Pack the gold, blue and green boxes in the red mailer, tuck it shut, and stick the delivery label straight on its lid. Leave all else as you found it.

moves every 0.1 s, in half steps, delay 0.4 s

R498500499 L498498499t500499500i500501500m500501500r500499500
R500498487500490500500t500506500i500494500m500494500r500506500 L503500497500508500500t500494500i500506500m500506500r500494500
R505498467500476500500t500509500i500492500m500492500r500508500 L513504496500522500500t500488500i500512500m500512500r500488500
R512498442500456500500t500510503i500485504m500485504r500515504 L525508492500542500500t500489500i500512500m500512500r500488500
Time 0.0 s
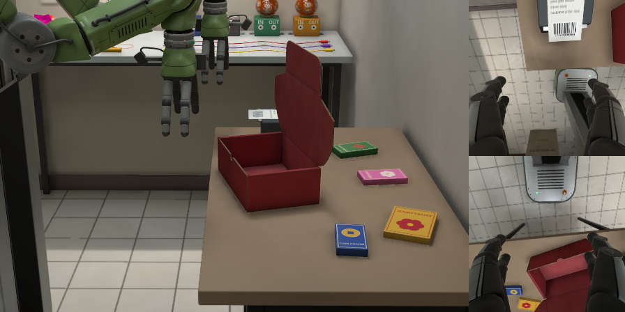C522 R470616597500600500509500600126t518426647i518574647m482574647r482426647e404569561 L485616693500600500492500400126t518574647i518426647m482426647r482574647e420580663

R517498418500438500500t500499500i500500499m500500499r500500499e482492501 L536512489500560500500t500491500i500511500m500511500r500489500
R517498405500428500500t500500499i500498499m500498499r500501499e485500505 L542514487500570500500t500494500i500511500m500511500r500489500
R518498401499424498500i500501498m500501498e492500509 L546514486499574498500t500495500i500511500m500511500r500489500
R518498401498424499500t500503499r500501499e499498511 L546514486499574498500t500495500i500504500m500504500r500496500
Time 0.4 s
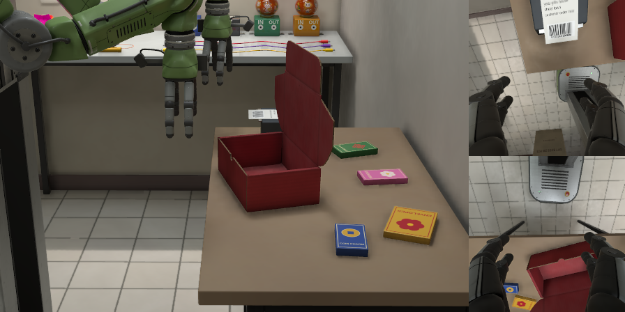C522 R472616591500600500490500600114t518435648i518565648m482565648r482435648e402568561 L488617692500600500475500403110t518563647i518437647m482437647r482563647e422580664

R517496405498426499500t500513502i500482502m500482502r500519502e510500512 L545514489499576498500t500493500i500504500m500504500r500496500
R514496421498440499500t500525502i500463500m500463500r500537500e515502508 L547514488499576498500t500501500
R509498445498458499500t500498499i500503499m500503499r500497499e514504504 L546514486499576498500t500493500i500518499m500518499r500482499
R505498469498476499500t500489498i500516498m500516498r500484498e509504502 L546514486499576498500t500500499i500501500m500501500r500499500
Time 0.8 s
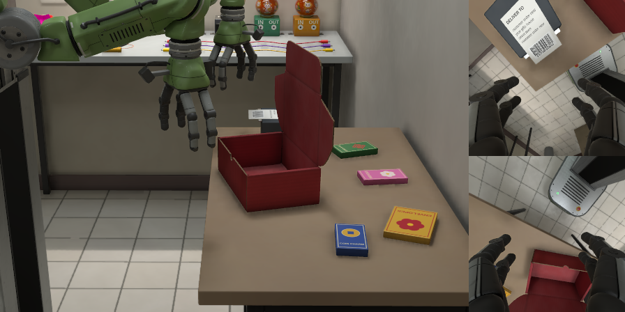C522 R476615570500600501439499579112t518435647i518563647m482563647r482436647e400567562 L498620689499600500428500431091t518556647i518449647m482449647r482551647e429580666

R500500487 L544514487501576498500t500495500i500504500m500504500r500496500
L542514487501572498500t500499500i500493500m500493500r500507500
L540512488500568500500
L533508490500554500500
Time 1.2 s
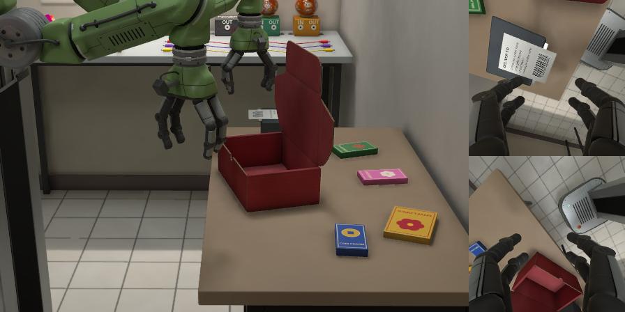C522 R478615557500600501416500554096t518441648i518554648m482554648r482446648e403568564 L509624687499600500402499482076t518550647i518458647m482458647r482542647e437578667

Rr500499500 L521506494499536498500m500498500
L510502497499520498500i500499500
Lr500501500
hold
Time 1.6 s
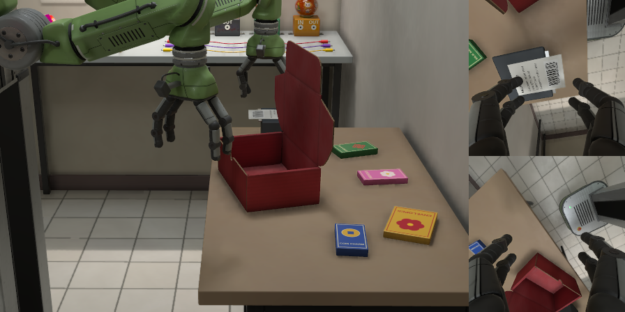C522 R478615557500600500416500554110t518437647i518563647m482563647r482437647e403568564 L518627684499600500405499531081t518549647i518452647m482452647r482548647e444577667

hold
hold
hold
hold
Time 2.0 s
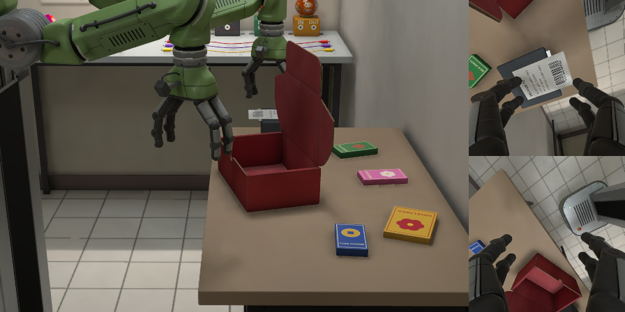C522 R478615557500600500416500554110t518436647i518563647m482563647r482436647e403568564 L519627683500600500408500540081t518549647i518452647m482452647r482548647e445577668

hold
L496498499
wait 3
B504499504
B514496513
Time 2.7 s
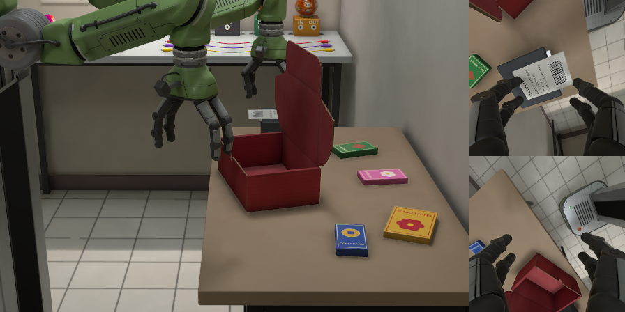C522 R478615557500600500416500554110t518436647i518563647m482563647r482436647e403568564 L519627683500600500408500540081t518549647i518452647m482452647r482549647e444577667

B527492525
R508502498501500502500 B538489535
B545487540
B546487541
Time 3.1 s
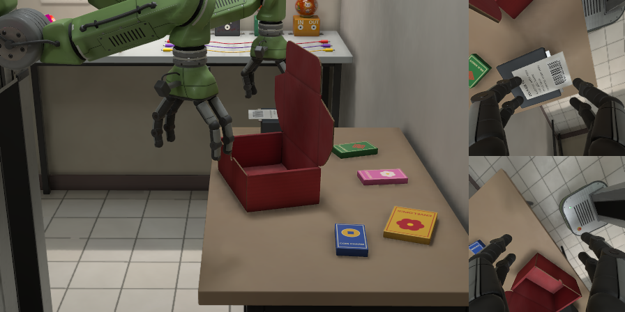C522 R479615557501600500415501553110t518436647i518563647m482563647r482436647e406568563 L519627684500600500408500539081t518549647i518452647m482452647r482549647e446577667

B542489538
B532491530
B519494519
B506498507
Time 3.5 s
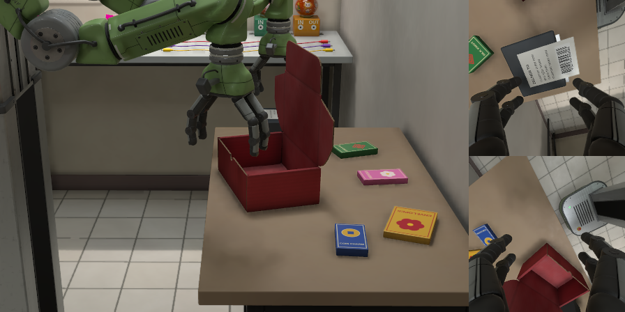C522 R502615561500600500410500544110t518436647i518563647m482563647r482436647e430568558 L528627691500600500404500529081t518549647i518452647m482452647r482549647e457577667

hold
hold
hold
hold
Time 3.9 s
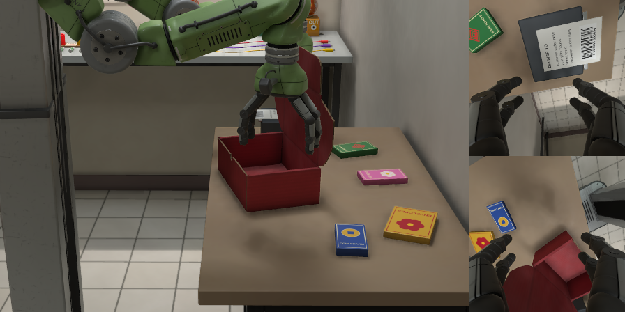C522 R519615565499600500407499537110t518436647i518563647m482563647r482436647e442568557 L534628697499600500402499521081t518549647i518452647m482452647r482549647e462577667

hold
hold
hold
L494496500
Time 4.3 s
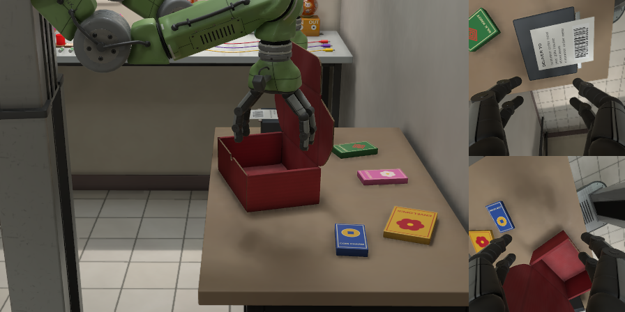C522 R516615565500600500407500537110t518436647i518563647m482563647r482436647e442568557 L532627697500600500402500521081t518549647i518452647m482452647r482549647e463577667

hold
R504502499 L504500493500504500500
R525510492500498500500 L524504476500516500500
R548518486500496500500 L547506456500532500500
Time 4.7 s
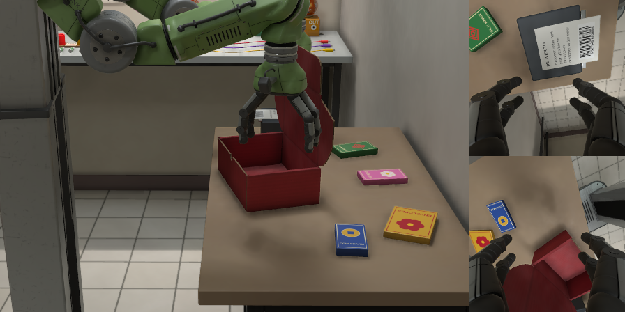C522 R518615565500600500407500537110t518436647i518563647m482563647r482436647e442568557 L533627697500600500402500521081t518549647i518452647m482452647r482549647e463577667

R573526480502496499500 L570508435500550500500
R591532477502494499500 L585514420501562502500
R598536472502492499500 L589520415500568500500
R601538474501492498500 L587526415499570498500
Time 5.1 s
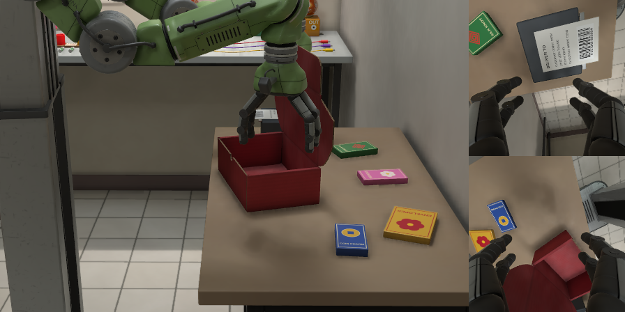C522 R521616564500600500407500536110t518436647i518563647m482563647r482436647e447569558 L536628694500600500404500530081t518549647i518452647m482452647r482549647e467576667

R601538476501494498500 L581534417499570498500
R599536483501496498500 L570538427499566496500
R601538495499500496500 L550532445497550497500
R600540505499506496500 L531520465497532497500
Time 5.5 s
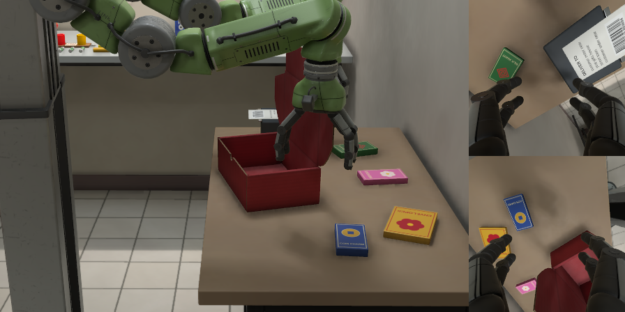C522 R541624559499600501405498531110t518436647i518563647m482563647r482436647e468571558 L555632677499600501428499570081t518549647i518452647m482452647r482549647e482572663

R596538513499510496500 L514508485
R582532517497510497500 L501502498499504498500
R561524515496508495500
R536514510499506496500 L494498502
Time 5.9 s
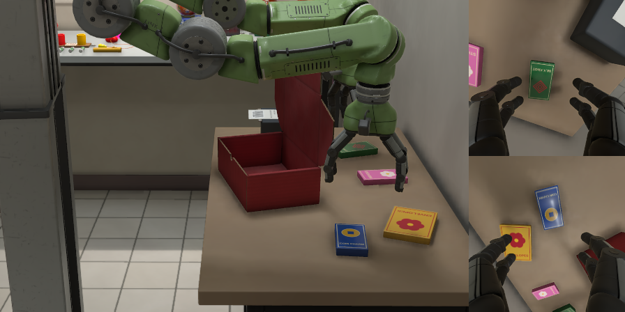C522 R564633556498600502405498530110t518436647i518563647m482563647r482436647e490569557 L569640663499600500464499593081t518549647i518452647m482452647r482549647e493567659

R514506506
hold
hold
hold
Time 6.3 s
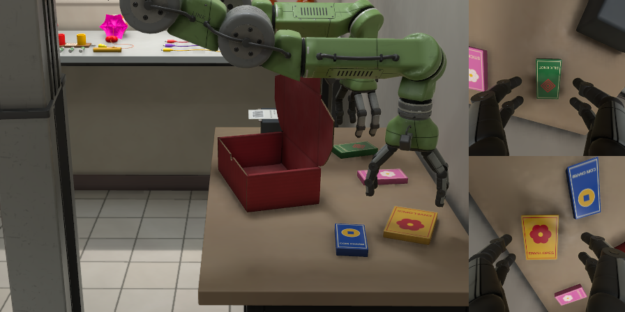C522 R580640558499600500407499536110t518436647i518563647m482563647r482436647e505564558 L570641661500600500468500595081t518549647i518452647m482452647r482549647e493567658

hold
hold
hold
L499498502
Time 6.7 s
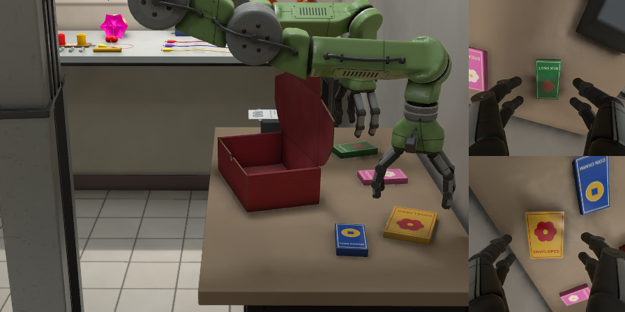C522 R581640559500600500407500537110t518436647i518563647m482563647r482436647e505564558 L570640661500600500467500595081t518549647i518452647m482452647r482549647e493567658

hold
hold
hold
R501518502t500505500i500496500m500496500r500504500 L496520501t500496500i500504500m500503500r500496500
R501540502t500506500i500495500m500495500r500505500 L499540502t500495500i500505500m500505500r500495500
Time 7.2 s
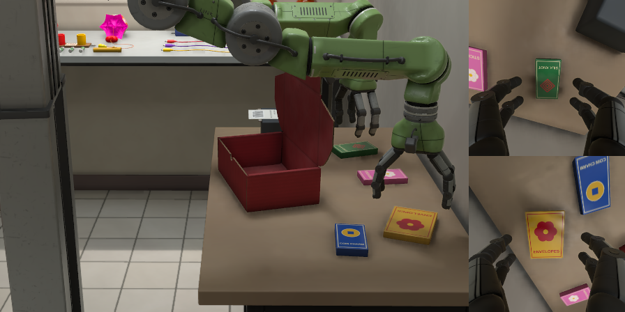C522 R581641559500600500407500537110t518436647i518563647m482563647r482436647e505564558 L570640662500600500467500595081t518549647i518452647m482452647r482549647e493567659

R501548504 L499546504
R501546502i500495500m500495500r500505500 L501544504i500505500m500505500r500495500
R499538502t500501500i500495500m500495500r500505500 L498540501499502498500t500498500i500505500m500505500r500495500
R496530501t500502500i500495500m500495500r500505500 L498530499t500498500i500505500m500505500r500495500
R496516499t500503500i500495500m500495500r500505500 L496516499t500496500i500505500m500505500r500495500
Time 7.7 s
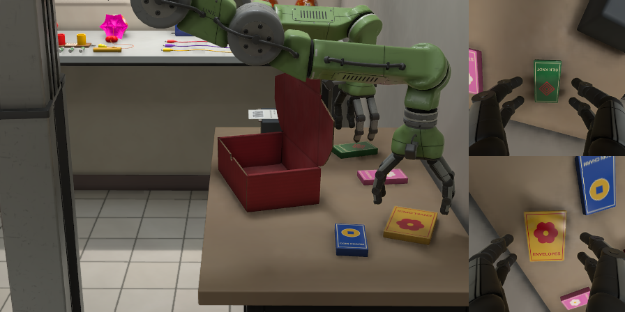C522 R582646559499600500407499537102t518441647i518559647m482559647r482440647e507565558 L570646662500600500467500595074t518545647i518455647m482455647r482545647e495568659

Rt500503500i500495500m500495500r500505500 Lt500495500i500505500m500505500r500495500
Rt500503500i500495500m500495500r500505500 Lt500495500i500505500m500505500r500495500
Rt500504500i500495500m500495500r500505500 Lt500495500i500505500m500505500r500495500
Rt500504500i500495500m500495500r500505500 Lt500495500i500505500m500505500r500495500
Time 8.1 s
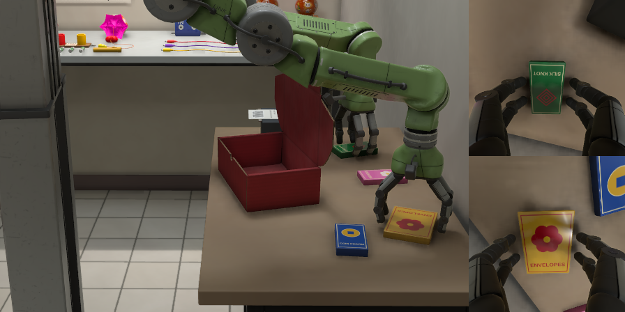C522 R582655560499600500407499537094t518443647i518554647m482554647r482445647e510564559 L571654662500600500468500595066t518543647i518460647m482460647r482540647e497568659

Rt500504500i500499500m500499500r500501500 Lt500495500i500505500m500505500r500499500
Rt500504500m500501500 Lt500499500i500501500m500501500
Rt500499500i500499500m500499500 Lt500496499i500506499m500506499r500493499
Rt500503500i500492500m500492500r500507500 Lt500492498i500511497m500511497r500487497
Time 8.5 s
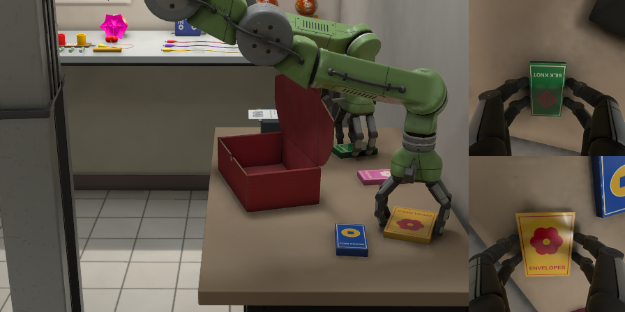C522 R582655559500600500407500537085t518448647i518549647m482549647r482450646e509565559 L570655662500600500468500595055t518536647i518465647m482465647r482535647e496568659

Rt500507500i500486500m500486500r500513500 Lt500490498i500515497m500515497r500484497
Rt500510500i500484499m500484499r500516499
Rt500510500i500486499
R496496501m500487499
R496494499r500516500
L496496501
hold
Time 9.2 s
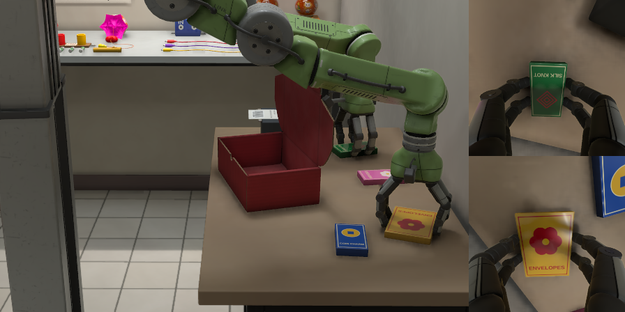C522 R582655559500600500407500537079t518451647i518546647m482546647r482451646e509565559 L570655662500600500468500595050t518534646i518468646m482467646r482534646e496568659

hold
hold
R494478500 L496480499
R487458500 L492460500
R469450493501504498500 L483446507
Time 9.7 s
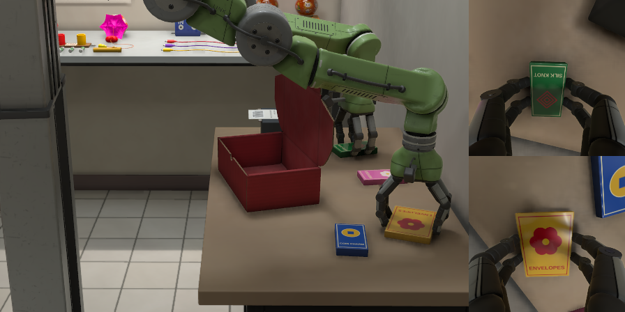C522 R582655559500600500407500537079t518451647i518546647m482546647r482451647e509565558 L570655662500600500468500595050t518534646i518468646m482467646r482534646e496568659

R453448489501508498500 L472442512
R451454490502508499500 L472448512
R462466491502506499500 L478464511
R479484494 L489482505
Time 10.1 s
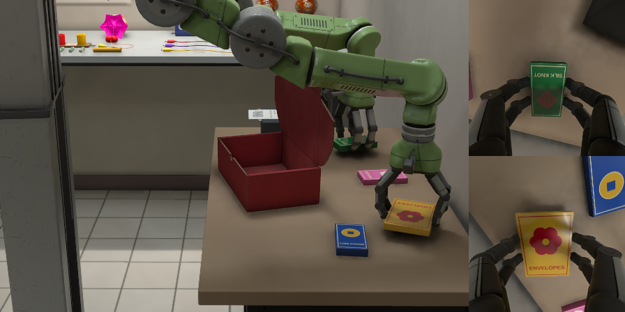C522 R579648559501600501407500538079t518451647i518546647m482546647r482452647e503568558 L569648663501600500468500595050t518534646i518468646m482467646r482534646e492570659

L498496501501500502500
hold
hold
hold
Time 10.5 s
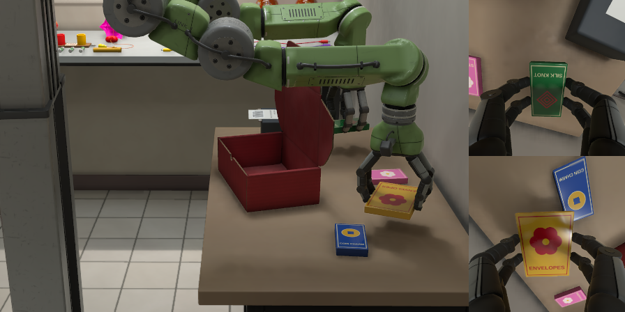C522 R571640557502600502409501542079t518451647i518546647m482546647r482452647e493571557 L564640665501600500468501595050t518534646i518468646m482467646r482534646e487571660

hold
R496496499 L494496502
R496498499
hold
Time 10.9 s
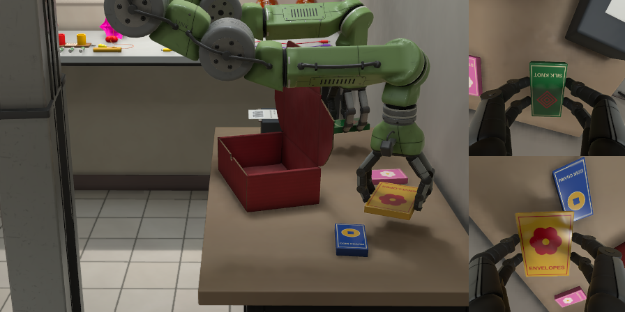C522 R572641557501600502409501542079t518451647i518546647m482546647r482452647e493571557 L565640665500600500468500595050t518534646i518468646m482467646r482534646e488571660

hold
hold
hold
R477484494500506500500 L480480510
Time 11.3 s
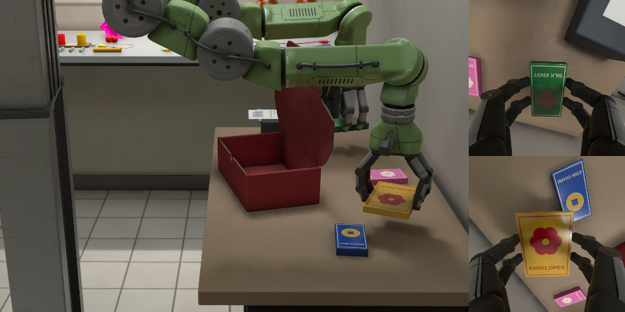C522 R571641557502600502409501542079t518451647i518546647m482546647r482452647e493571557 L565640665500600500468500595050t518534646i518468646m482467646r482534646e487571660

R453468489499514502500 L463460522500502500500
R424456483497524503500 L442450530500504500500
R402452479495530504500 L423452536501504502500
R389460479493532504500 L402464542
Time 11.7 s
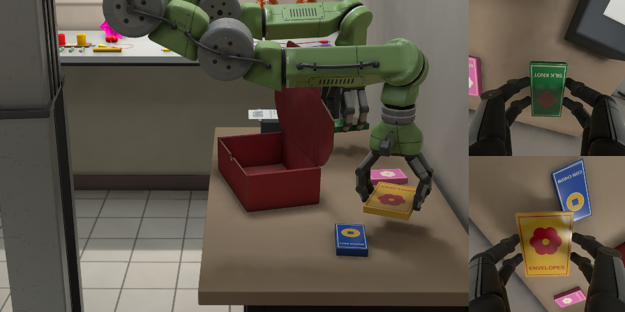C522 R570640556501600501410501543079t518451647i518546647m482546647r482452647e491572557 L564638666500600500468500595050t518534646i518468646m482467646r482534646e486571660

R390472483492532507500 L388478544503502503500
R405482497495526506500 L380490538506504507500
R419490516499522502500 L377496529509504510500
R425496543506524500500 L385498512514504511500
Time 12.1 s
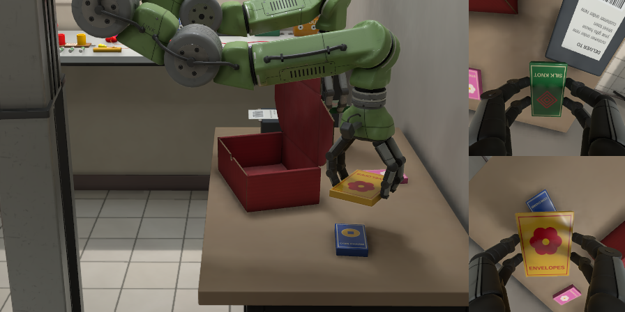C522 R551631552500600498420501560079t518451647i518546647m482546647r482452647e474574557 L548629674500600500470500596050t518534646i518468646m482467646r482534646e472574662

R425498569512530498500e463508503 L391500493513506509500e405490476
R429498584510532499500 L403500475507506502500
R434498593505532496500 L415500461499506498500
R448500605501528498500 L437502444491502497500
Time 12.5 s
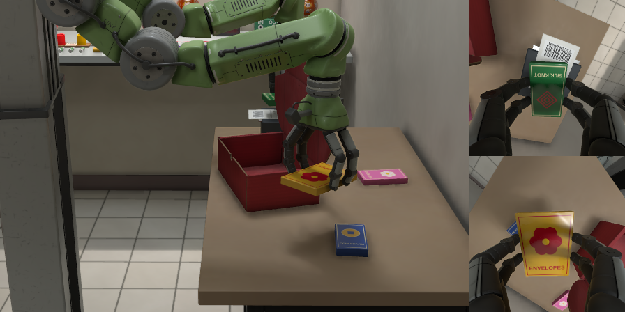C522 R532628556498600498433500575079t518451647i518546647m482546647r482452647e457576558 L522627680496600507473492596050t518534646i518468646m482467646r482534646e450577659

R462502616500524500500 L458502431486500496500
R470506622499524502500 L478500434486498496500
R476508620501526502500 L490500447487498498500
R484512605502522499500 L497500470492498500500
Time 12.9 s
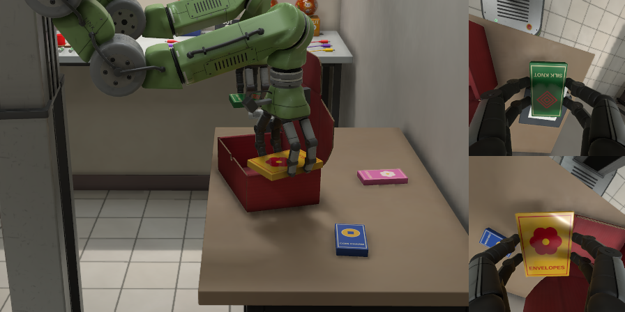C522 R519628576501600502452499588079t518451647i518546647m482546647r482452647e445579557 L504627672498600507477492597050t518534646i518468646m482467646r482534646e431576655

R491516586502518499500
R496530564
R500546542501504502500
R503562522
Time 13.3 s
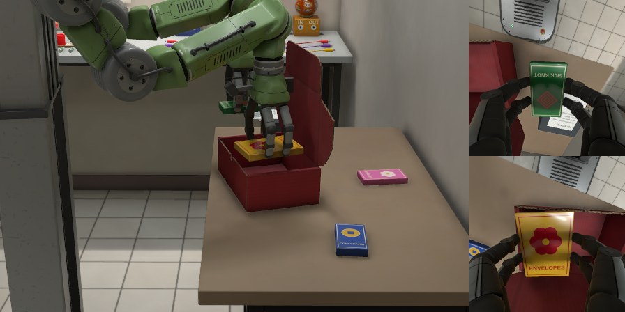C522 R514630601501600500468500595079t518451647i518546647m482546647r482452647e450582560 L501627661500600499475500597050t518534646i518468646m482467646r482534646e425576655

R500574508 L499500498
R500568500
R500554500
R500538500
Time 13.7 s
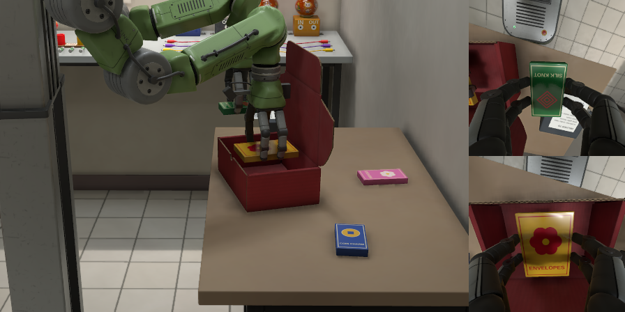C522 R514639611500600499473501596079t518451647i518546647m482546647r482452647e454585563 L501627661500600499475501597050t518534646i518468646m482467646r482534646e426576655

R498526501
R498512499
hold
hold
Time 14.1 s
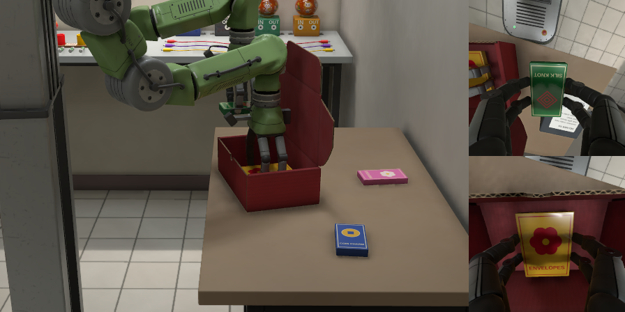C522 R514652611500600499473500596079t518451647i518546647m482546647r482452647e454588563 L501627661500600499475501597050t518534646i518468646m482467646r482534646e426576655

hold
hold
hold
R502500499 L502500499
hold
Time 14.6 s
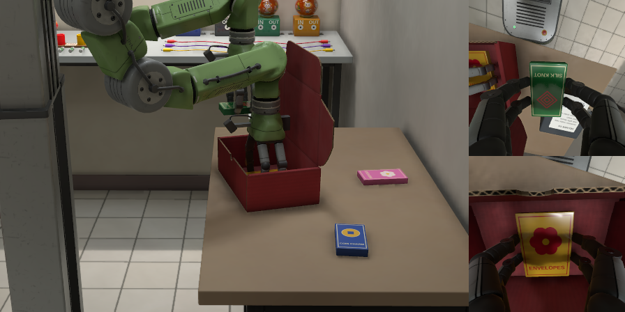C522 R514654611500600500473500596079t518451647i518546647m482546647r482452647e454588563 L501627661500600499475501597050t518534646i518468646m482467646r482534646e426576655

L499500498
hold
R499498498
Rt500507500i500489500m500489500r500512500
Rt500503500i500496500m500496500r500505500
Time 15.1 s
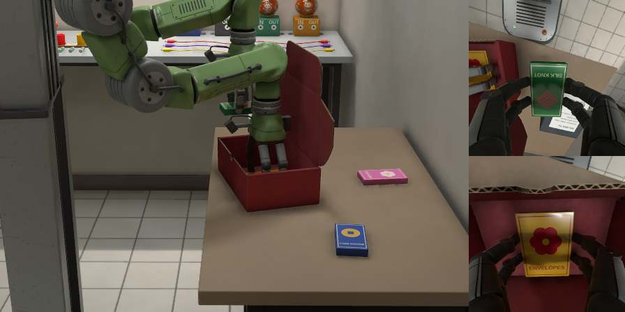C522 R514654611500600500473500596079t518451647i518546647m482546647r482452647e454588563 L502628661500600499475501597050t518534646i518468646m482467646r482534646e426576655

R498496501t500499500i500501500m500501500r500499500
Ri500501500m500501500r500499500
R498492499t500498500i500501500m500501500r500498500
R498470499t500498500i500502500m500502500r500498500
R498442499t500495500i500506500m500506500r500495500 L499498496
R499428498t500493500i500509500m500509500r500493500 L501498477
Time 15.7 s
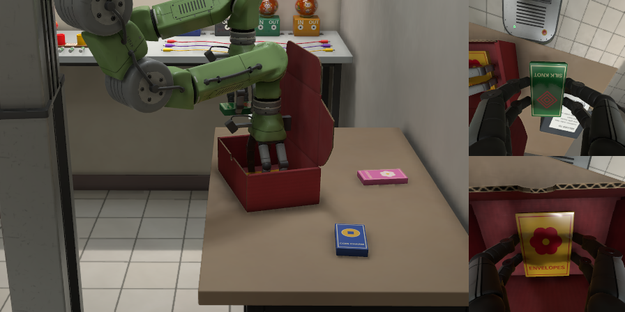C522 R514653611500600500473500596082t518450647i518548647m482548647r482450647e454588563 L502628661500600499475501597050t518534646i518468646m482467646r482534646e426576655

R500426494500498500500t500495500r500495500 L504500451499502498500
R503436474501492498500t500498500m500504500 L512502421501502498500
R506448450501486496500 L520502400
R518464421501478496500 L524504386501500498500
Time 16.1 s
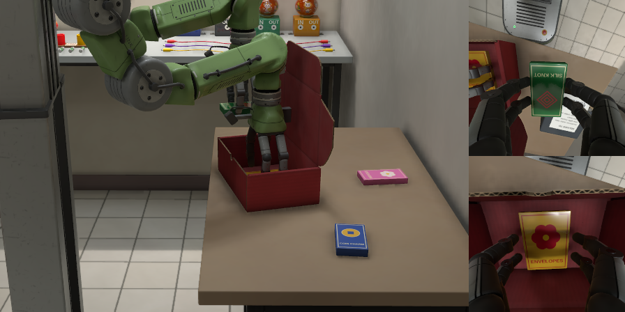C522 R514645611500600500473500596090t518446647i518552647m482552647r482446647e454586563 L502628660500600499475501597050t518534646i518468646m482467646r482534646e426577656

R531476397501470498500 L527508381499498498500
R539488382501464498500 L529512383499496498500
R547496377501460498500 L531518388
R554500381499454498500 L528526412498498501500
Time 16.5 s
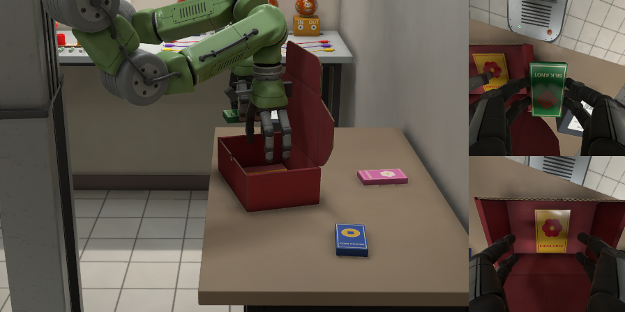C522 R516632604503600501466500594099t518442647i518557647m482557647r482443647e451583560 L505628642501600501476500597050t518534646i518468646m482467646r482534646e432579657

R562502385498446499500 L523534439496498501500
R566512394494438500500 L516546464496498501500
R568522406490436501500 L508556485
R570532414490434501500 L503556495
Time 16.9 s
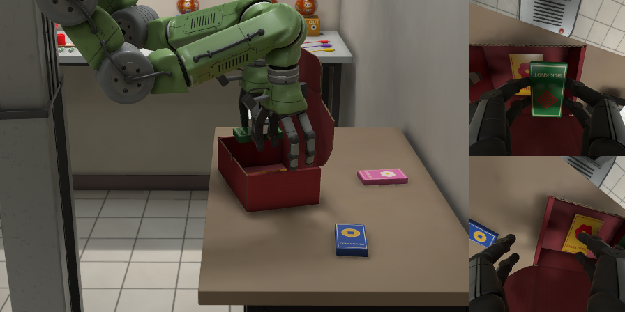C522 R525630579503600505441498581099t518442647i518557647m482557647r482443647e450581558 L512632617501600502474499597050t518534646i518468646m482467646r482534646e445582652

R569542418492432500500 L500548500
R556540435496444499500 L499536502
R537528456498462499500 L497526503
R518514476497480497500 L496512501t500493499i500510498m500510498r500489498
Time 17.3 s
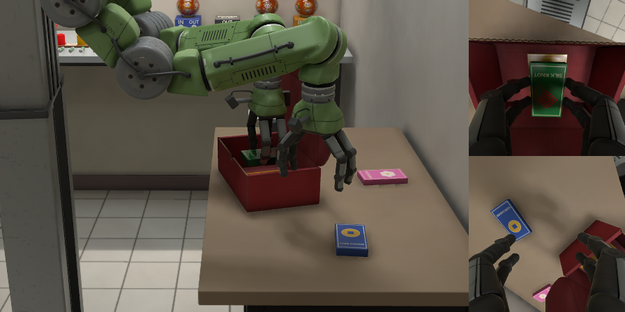C522 R539633556501600503411499546099t518442647i518557647m482557647r482443647e464579557 L515643610500600501473499596050t518534646i518468646m482467646r482534646e448585649

R506506492
R502500499499498498500 Li500507498m500507498r500490498
L495516506499500502500
R501500502
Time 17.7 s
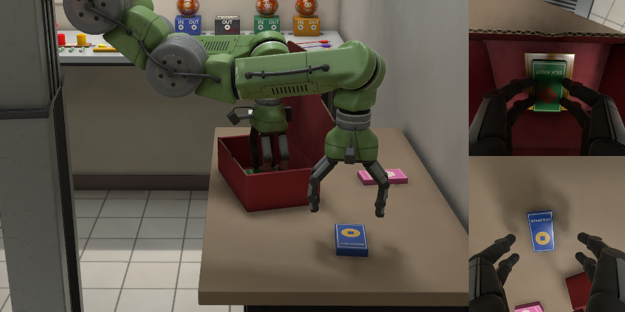C522 R550641544499600501401499512099t518442647i518557647m482557647r482443647e474578554 L516648610501600500473500596038t518528645i518474645m482474645r482530646e448586649

hold
hold
hold
R499498502
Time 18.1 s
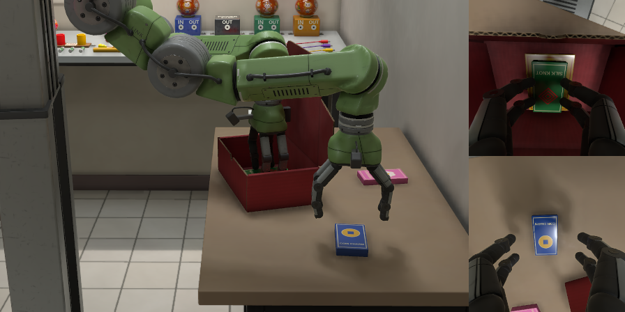C522 R550641543500600500400500510099t518442647i518557647m482557647r482443647e474578554 L515648610501600500473500596039t518528645i518474645m482473645r482531645e449586649

hold
hold
hold
R501518502t500508500i500495500m500495500r500505500 L493514504i500506499m500506499r500491499
R501538502 Lt500504501i500498501m500498501r500498501
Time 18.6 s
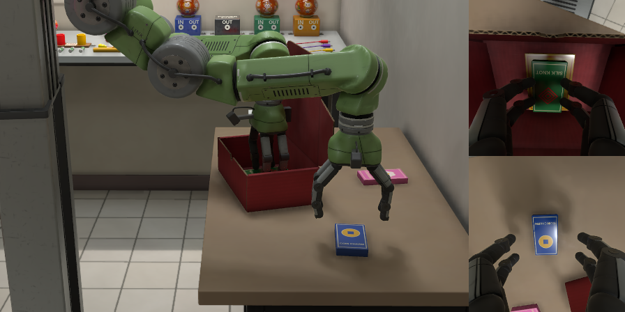C522 R550641543500600500400500510099t518442647i518557647m482557647r482443647e474578554 L515648610501600500473500596039t518528645i518474645m482473645r482531645e449586649

R501546502t500506500i500495500 L493512504t500511501i500488501m500488501r500508501
R500544500t500501500i500495500m500495500r500505500 L493508504t500515501i500484501m500484501r500512501
R498538501i500495500m500495500r500505500 L493492504t500516501i500483501m500483501r500514501
R498530501i500495500m500495500r500505500 L495468504t500513501i500491501m500491501r500511501
R498516501t500502500i500495500m500495500r500505500 L499434502t500505500i500497500m500497500r500504500
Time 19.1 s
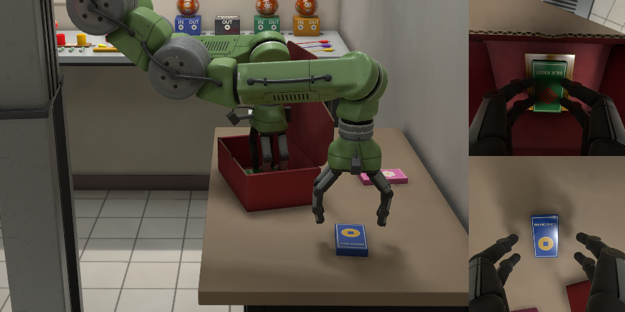C522 R550646544500600500400500510088t518449647i518553647m482553647r482447647e474580554 L515648610501600500473500596039t518528645i518473645m482473645r482531646e449586649

Rt500503500i500495500m500495500r500505500 L496414501t500499500r500499500
Rt500504500i500495500m500495500r500505500 L496422501m500501500r500498500
Rt500504500i500495500m500495500r500505500e500502500 L498446501e507476496
Rt500503500i500495500m500495500r500505500 L500472500
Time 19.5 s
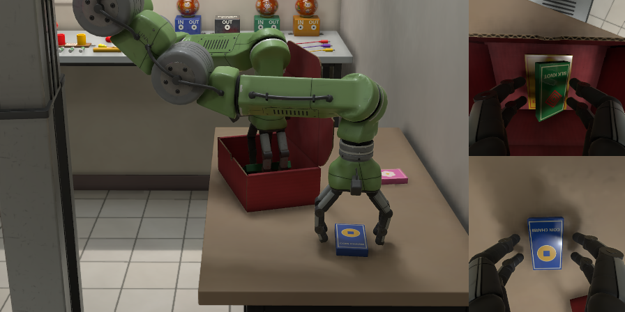C522 R551655544500600500400500510082t518449647i518548647m482548647r482452647e475581554 L515644610500600500473500596073t518546646i518457647m482456647r482545647e448584649

R499500502500498500500t500503500i500495500m500495500r500505500 Lt500499500
R499500502t500504500i500495500m500495500r500505500
R498498501t500505500i500495500m500495500r500505500
Rt500505500i500495500m500495500r500505500
